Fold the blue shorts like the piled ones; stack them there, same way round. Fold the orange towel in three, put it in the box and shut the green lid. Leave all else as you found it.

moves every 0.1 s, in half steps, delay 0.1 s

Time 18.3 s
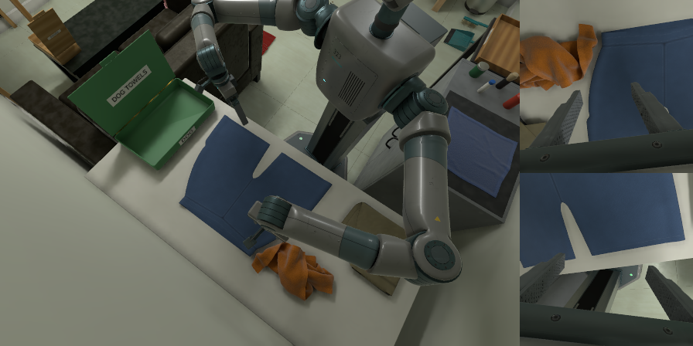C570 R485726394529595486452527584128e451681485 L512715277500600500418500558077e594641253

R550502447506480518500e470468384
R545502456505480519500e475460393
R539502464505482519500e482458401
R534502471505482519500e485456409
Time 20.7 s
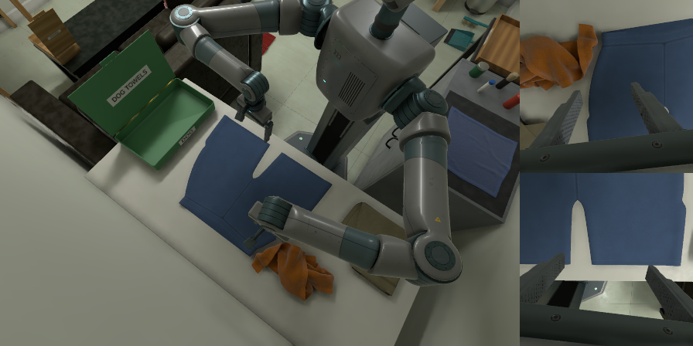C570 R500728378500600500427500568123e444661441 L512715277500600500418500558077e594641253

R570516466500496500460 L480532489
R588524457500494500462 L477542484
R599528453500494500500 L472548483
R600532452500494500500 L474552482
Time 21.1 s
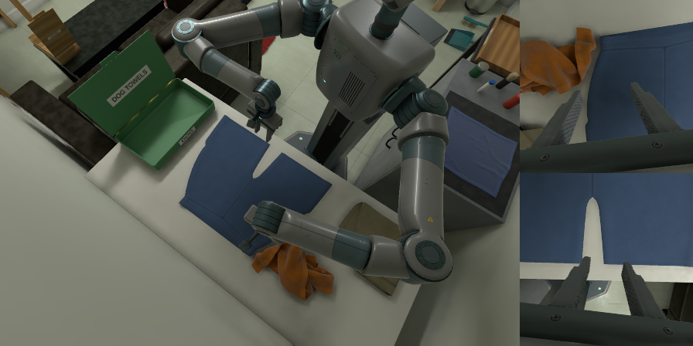C570 R511731372500600500425500567050e446663429 L509721275501600501418500558060e591644253

R600534452500494500500 L474552484
R598538450498494499500 L474554487
R597540452498494499500 L474556487
R596542454498494499500 L476558488
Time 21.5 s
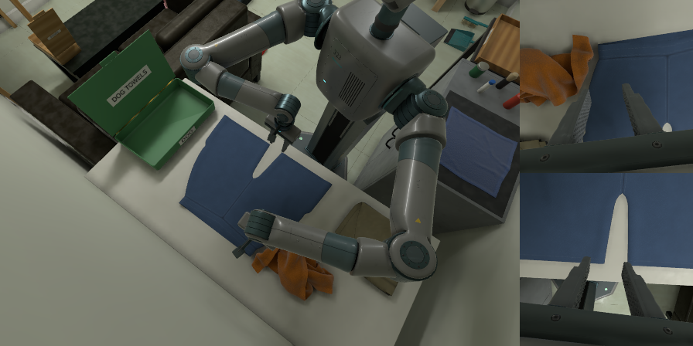C570 R527737363500600501423499564050e453670408 L504730272501600501418500558050e587649254

R594544452 L476558488
R591546453497494500500 L480560489e473530509
R590548454 L480560489
R589548453498494499500 L482562491
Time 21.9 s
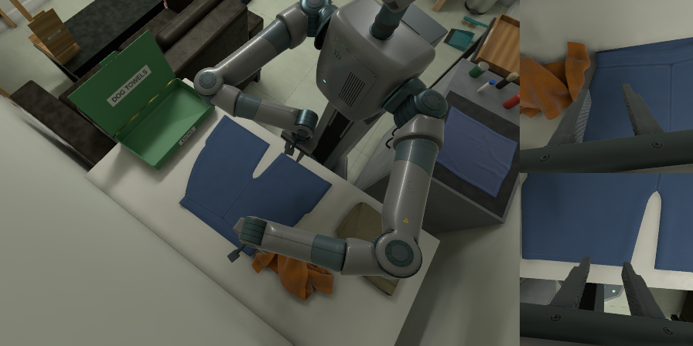C570 R543744355500600500421500562050e464677391 L500740269501600501418500558050e583654255

R587550455498494499500 L482562493
R587552455498494499500 L485564493
R586554453498494499500 L485564493
R585554455 L487566494499500502500
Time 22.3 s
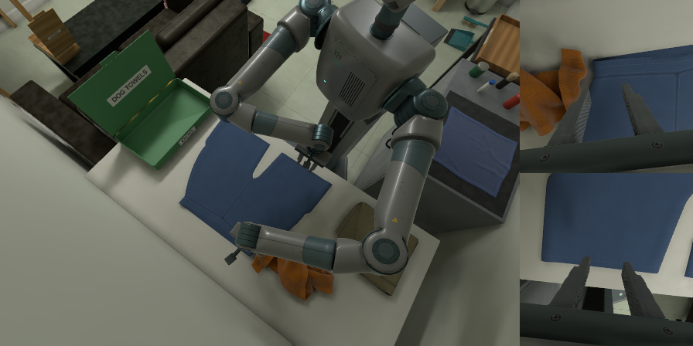C570 R557753347500600500419500559050e477684379 L498751268500600501418500558050e579660257

R582558455 L488566496
R579560455499498502500 L490570497
R572562458 L490566500
R564558461 L491564498
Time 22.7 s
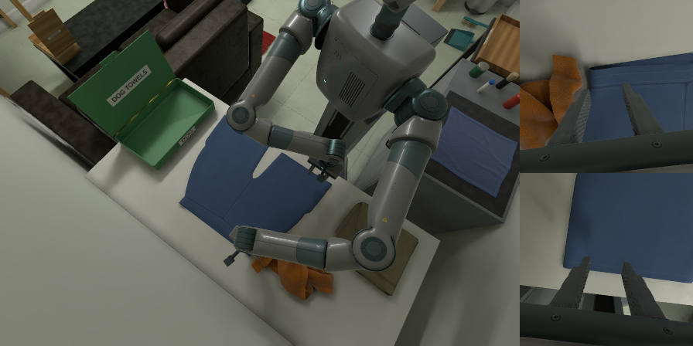C570 R571763339500600501418499558050e490691370 L495762266500600500418500558050e576667259

R552548470 L494552498
R540538478 L496540499
R526522487 L499522502
R512510494498500499500 L500510503
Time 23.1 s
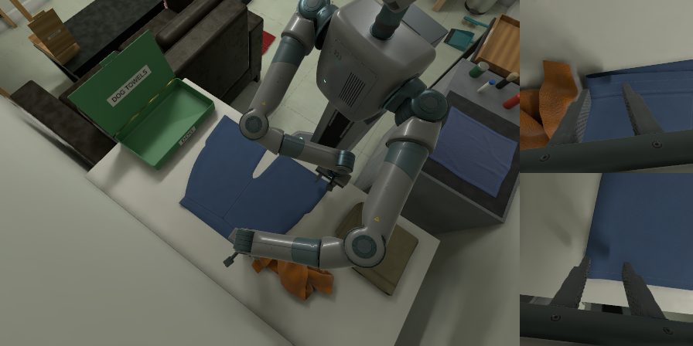C570 R579771334499600501418499558050e501696365 L494771266500600500418500558050e574673261

hold
hold
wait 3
L499496504
hold
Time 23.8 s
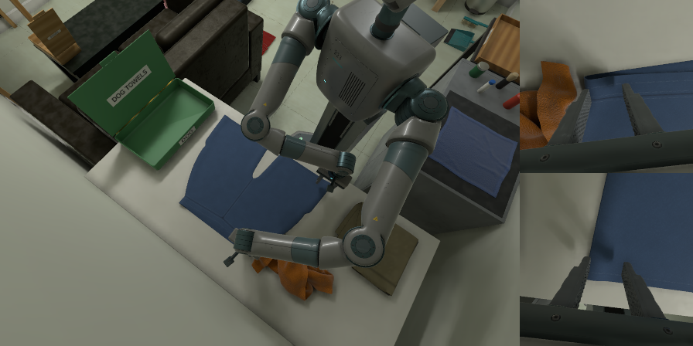C570 R580772333500600500418500558050e502697365 L494772266500600500418500558050e574674261

hold
R500512503 L503510502
R503526502 L504524501
R503532502 L504532501
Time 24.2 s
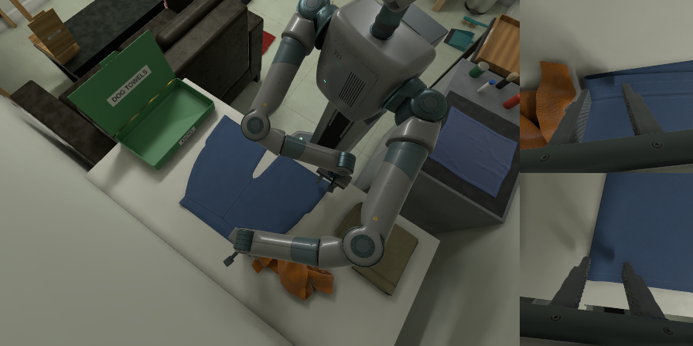C570 R580773333500600500418500558050e502697365 L494773266500600500418500558050e574674261

R503528502 L504528501
R500522503 L503522502
R500516503 L502514501
hold
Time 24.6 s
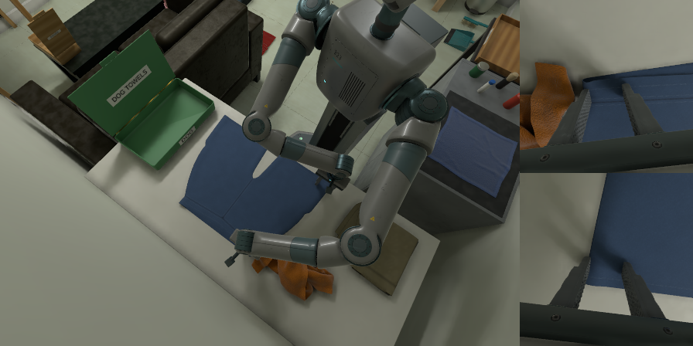C570 R580778333500600500418500558050e503699366 L495778266500600500418500558050e573677262

L500502503
hold
R500502503
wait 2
R498502503498500499497 L499500504500500500497
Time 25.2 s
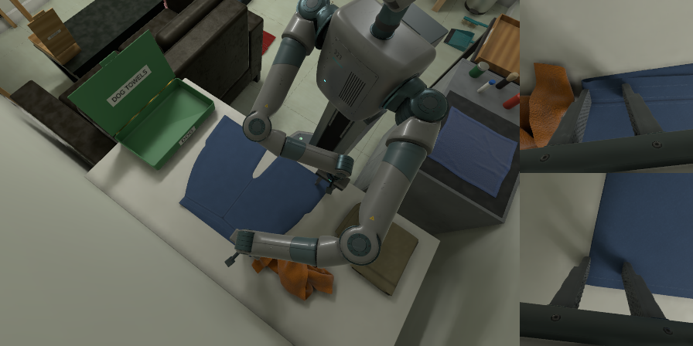C570 R580778333500600500418500558050e503700366 L495778266500600500418500558050e573677262

R495502506 L495500506
R491502508500500500497 L494500508500500500497
R490502510 L490500510
R488502511500500500497 L488500511500500500497
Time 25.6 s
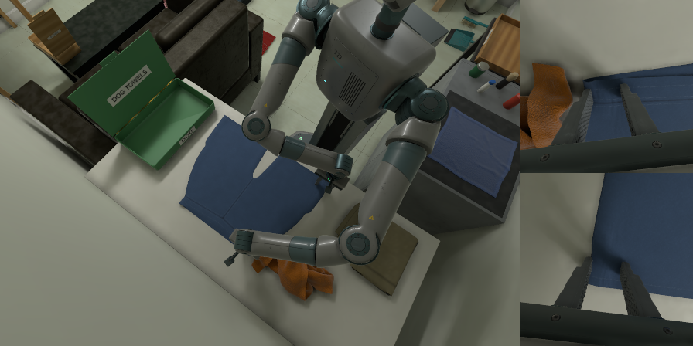C570 R579778333500600500418500557044e502700366 L494778266500600500418500558044e573677263

R488502511 L488500511
R488502511500500500497 L490500510500500500497
R490502510 L493500509
R492502507500500500497 L494500508500500500497
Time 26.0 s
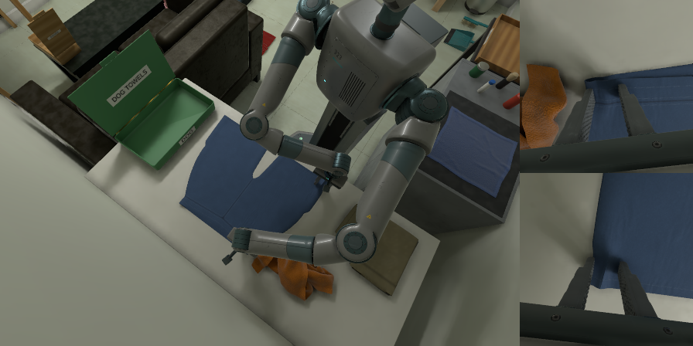C570 R578778335500600500418500557038e501700367 L492778267500600500418500558039e571678264

hold
R498502503500500500497 L499502504500500500497
hold
R500502503500500500497 L500500503499500502497
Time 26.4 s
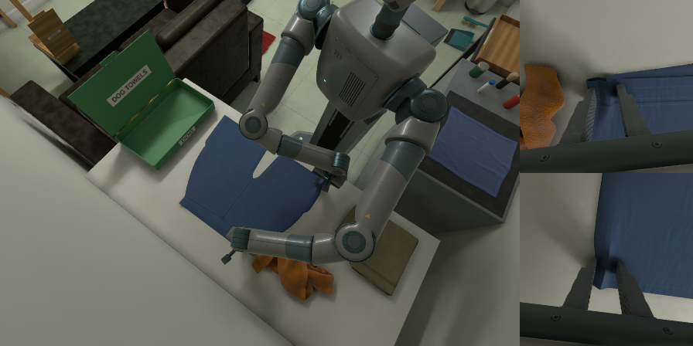C570 R577778335500600500418500557032e500700367 L492778268500600500418500558033e570678264

hold
R500502503498500499497 L500500503500500500497
hold
R500502503498500499497 L500502503498500499497
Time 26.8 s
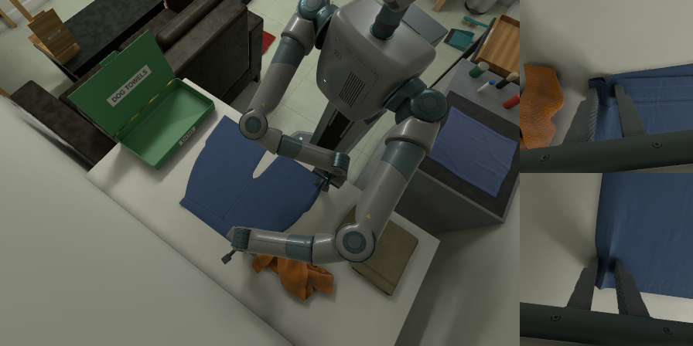C570 R577778335500600500418500557027e500699367 L492778268500600500418500558027e571678264

hold
R502502501500502500497 L502500501500500500497
L502500501500500500500
R502502501500500500497 L502502501500500500497
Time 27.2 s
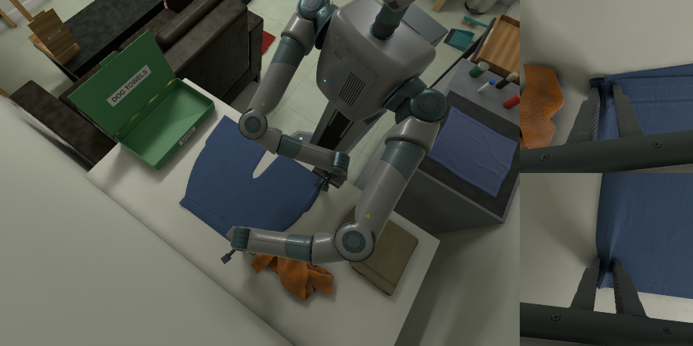C570 R577778335500600500418500558022e500700368 L492778268500600500418500558022e570678264

R500502503500500500490 L500502503500500500490
R496502505500500500491 L499502504500500500490
R494502508500500500494 L496502505500500500494
R492502507500500500495 L495502506500500500495
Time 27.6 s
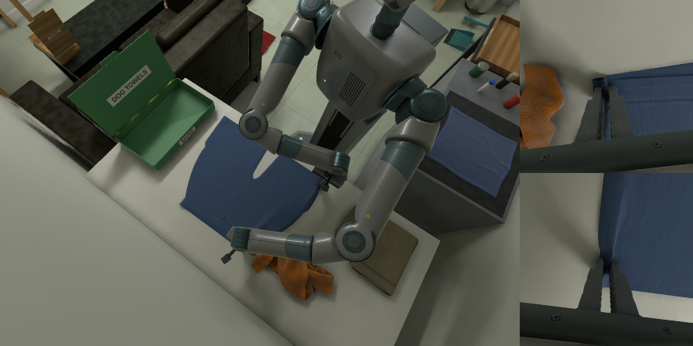C570 R577778335499600500418500558006e500699367 L491778268500600500418500558007e570678264

R492502507
hold
hold
R498504503500500500490
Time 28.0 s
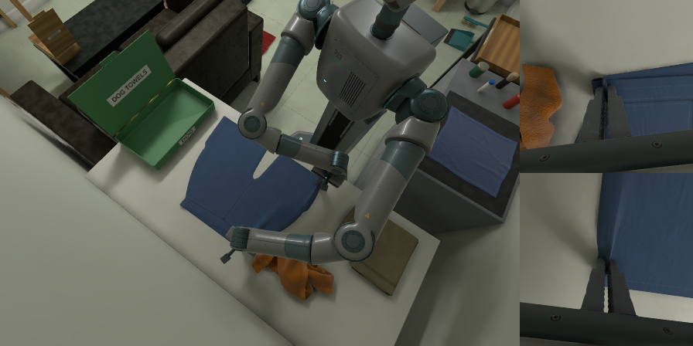C570 R576778336500600500418500558006e499699368 L491778268500600500418500558006e570678264

hold
hold
R498486503500500497500 L499494504497500500500
R496466505498502496500 L499484504496500502500
R495440506497502495500 L496470505494500501500
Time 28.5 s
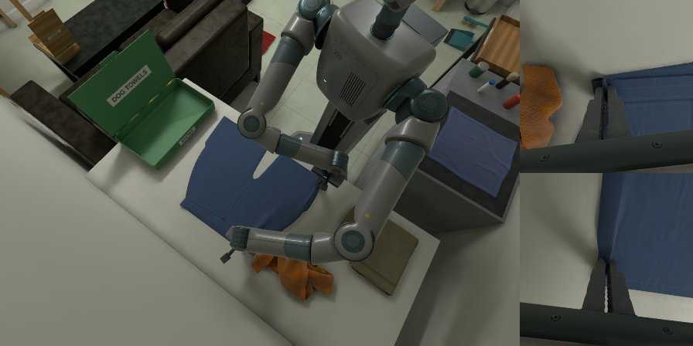C570 R576777336500600500418500557005e499699368 L491778269500600500418500558006e570678264

R494422508498502493500 L495458506493500502500
R490412513496502492500 L494450508493500502500
R483410515496502492500 L493452509493500502500e494466498
R479412519496502492500e454466519 L490452510493500502500
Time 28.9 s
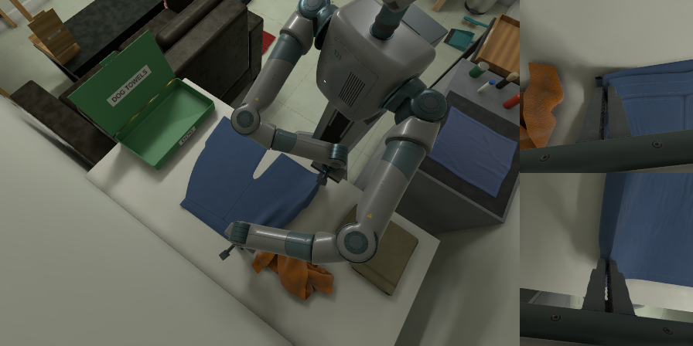C570 R574765337504600498419505558005e494694369 L490772269499600496418501558006e570674263

R475414521496502492500 L486454512492500501500
R470418525496502492500 L483454515492500501500
R466420527496502492500 L482456516492500501500
R464422530497502490500 L481458518493500502500
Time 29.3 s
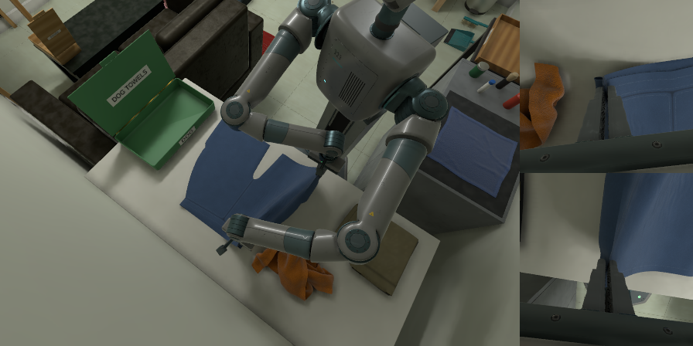C570 R570751340509599495420510559005e486688372 L488764271498600492418503557006e568668263

R459424532499502492500 L478460518493500502500
R456428536499502492500 L477462520493500502500
R452432538498502493500 L475462521493500502500
R448436540496502492500 L473464522492500504500
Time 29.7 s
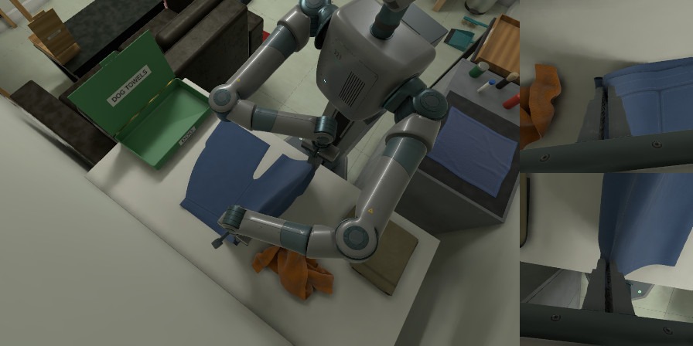C570 R563739345514599494421515560005e477681378 L484758274497599488418504557006e566664264

R446440542496502492500 L471466523492500504500
R445444543496502492500 L471470523492500501500
R443448546496500492500 L470470525492500501500
R440452547496500492500 L467472525493500502500
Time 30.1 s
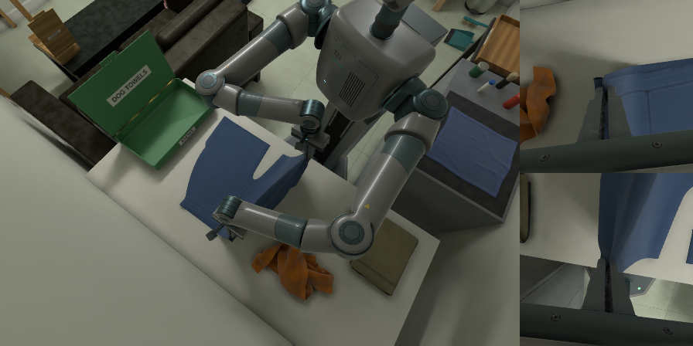C570 R554729351518598491423520560005e466676388 L479753277495599484418505557006e562661267

R437456547498502493500 L467474525493500502500
R436460549499502492500 L466478527493500502500
R435464550499502492500 L466480527492500504500
R433468552496502492500 L465482528492500504500
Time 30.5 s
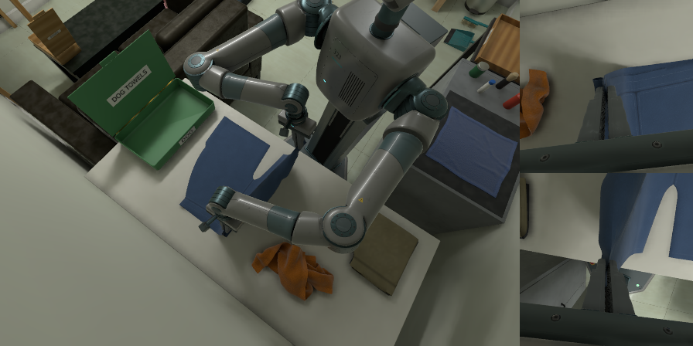C570 R543722359522597489424524560005e456672403 L473749281494598481418506557006e557659270

R430474552496502492500 L465484528492500504500
R432478553496502492500 L464486530493500502500
R430482552498502493500 L465488528493500502500
R430488552498502493500 L462490528493500502500
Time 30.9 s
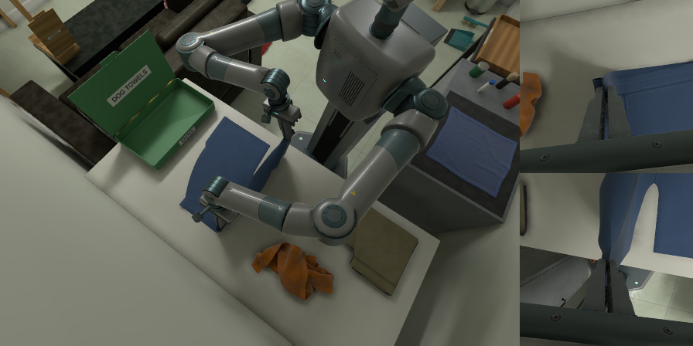C570 R531718367527595487426529561005e448671423 L467747286493597477418508557006e551658275

R430492552498502493500 L463492527493500502500
R435496550498502493500 L466496527493500502500
R441498545498502493500 L470498522493500502500
R453502537 L478500518493500502500
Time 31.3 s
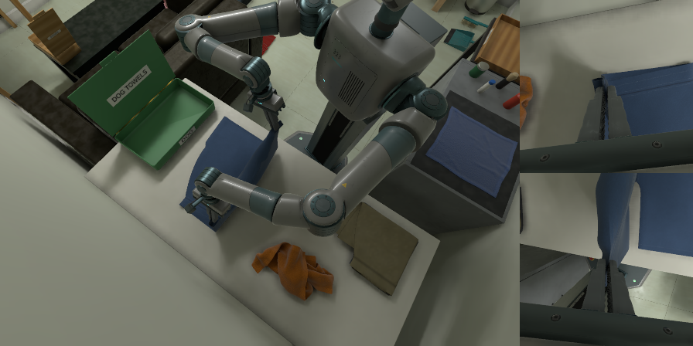C570 R519717376530594485428533561005e444672444 L461746290492596473418509556006e545658281

R465502528498500496500 L483500515
R479502517 L491498508
hold
hold
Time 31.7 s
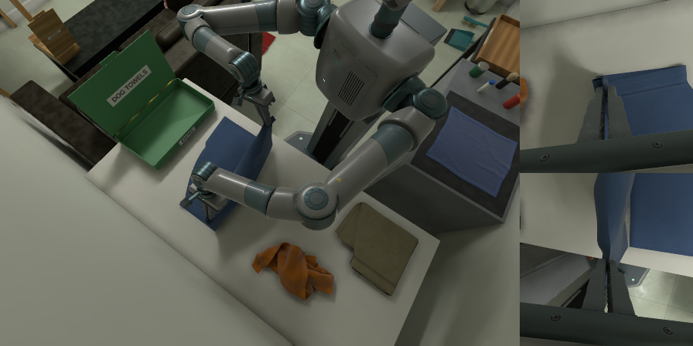C570 R513717380533593484429535561005e445673458 L458746293492595471418510556006e541658284

hold
hold
hold
hold
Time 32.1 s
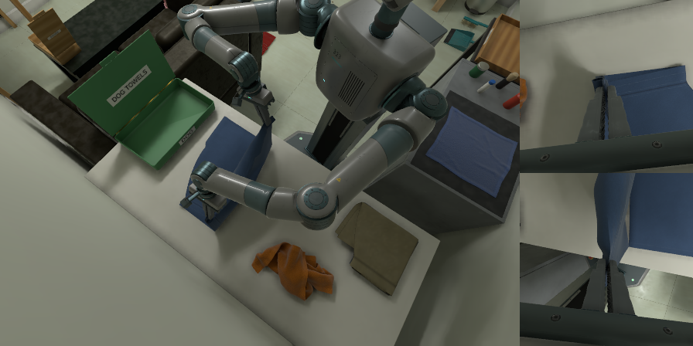C570 R513717380533593484429535560005e445673459 L458746293491595471418509556006e541658285

R506496499 L505498497
hold
hold
R504498498
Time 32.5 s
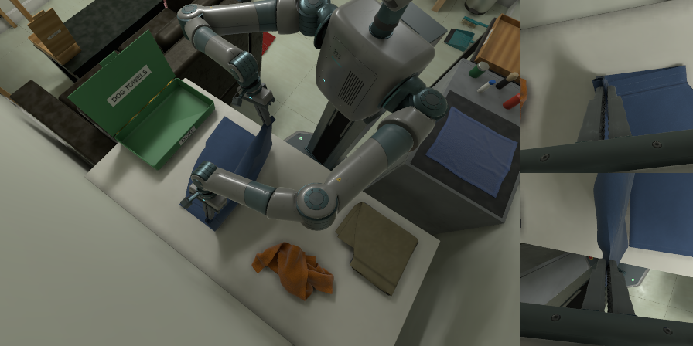C570 R513717380532593484429535561005e445673459 L458746292491595471418510556006e541658284

hold
hold
hold
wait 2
R486500514500500497500e503496535 L492500507497500500500
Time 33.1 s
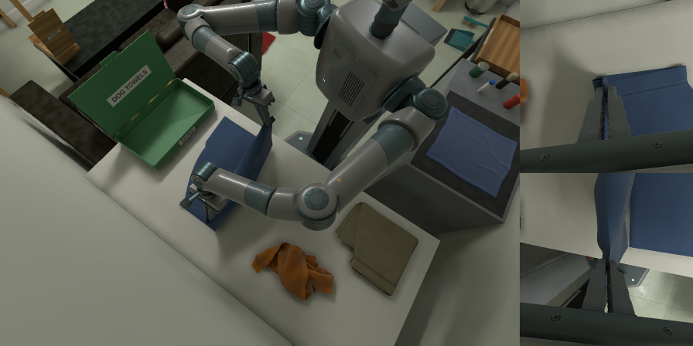C570 R513717380532593484429535561005e445673458 L458746292491595471418510556006e542658284

R465504528498502496500 L480500515496500502500
R440512547498502493500 L467504525493500502500
R425522558496502492500 L459506532492500504500
R416532564496502489500 L455512534490500503500
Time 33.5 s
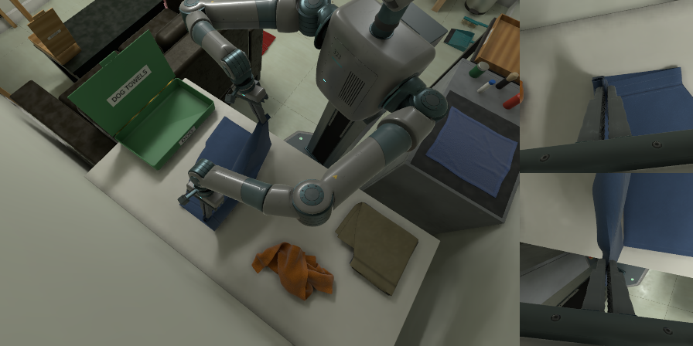C570 R507719384535592483430538561005e446673468 L454747295491595469418510556006e539659287

R416542564496502489500 L457518532489500504500
R419550560496502489500 L458524530489500504500
R421558557496502492500 L459528529489500504500
R425566555496504492500 L463530527490500503500
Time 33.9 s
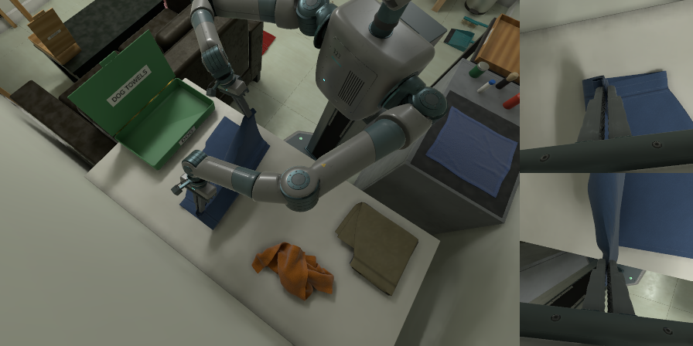C570 R492726395541589480433544560005e452675489 L447750300490593464417512555006e532662297

R429572554496504492500e535504571 L466534527490500503500
R435580550495504491500e530506555 L467538525491502505500
R438586545495502491500 L468540523491502505500
R448594540496502489500 L474544520489502504500
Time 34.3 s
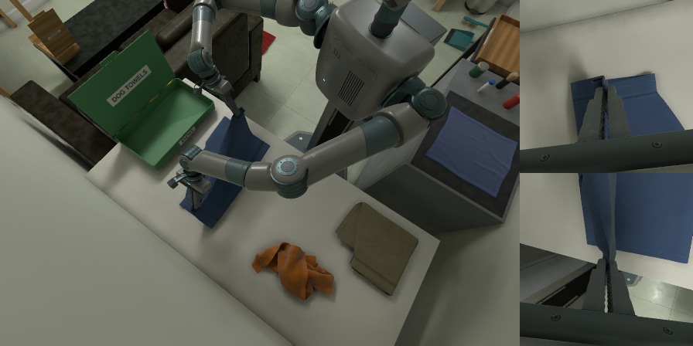C570 R480738403545586477437549560005e458676502 L440756305488591460417514555006e527667307

R454600535496502489500 L476548517489500504500
R461606530497502490500 L482550513489500504500
R469608526497502490500 L486552512489500504500
R478606518496502492500 L489550507489500504500
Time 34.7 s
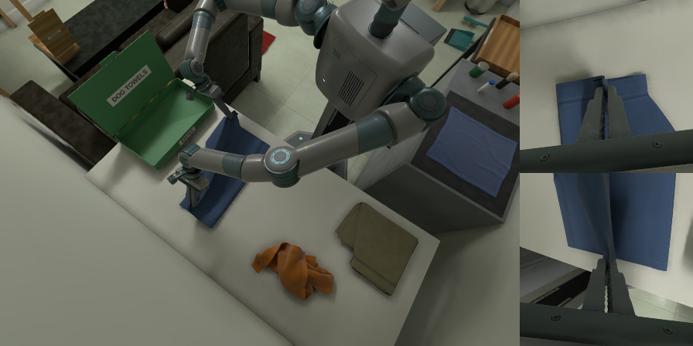C570 R472755409551582474441555559005e461680506 L436765308487588455417515554006e523674317

R487598513496502492500 L493546505492500504500
R495582506498502493500 L499538502493500502500
R500562503498502496500 L502528501493500502500
R503538500500502497500 L503516500
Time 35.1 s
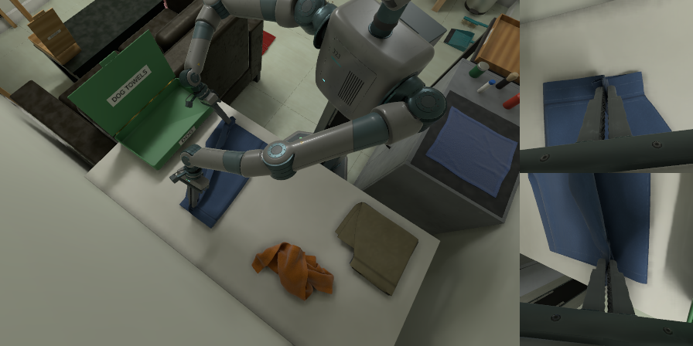C570 R469771411554579471445559559005e463687505 L434773309486586451417516553006e522681326

R504518498
L504502498
hold
hold
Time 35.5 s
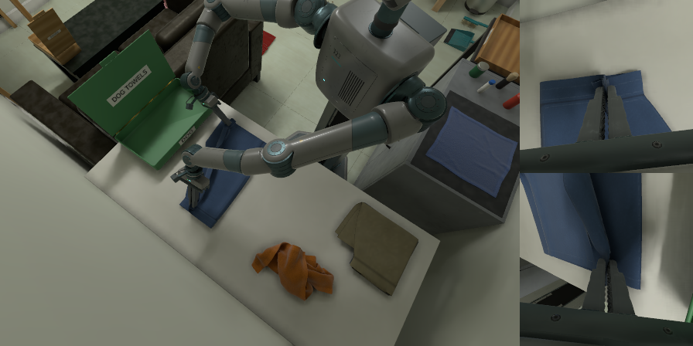C570 R469774412555578471446560559005e463689504 L434774309485585449417517553006e522683328

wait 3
R515480491502498501500 L511490493501500498500
R524460486502498504500e492482497 L516478490503500500500
R536438477503498505500 L524466483506500499500
R546422471505498507500 L531456481506500499500
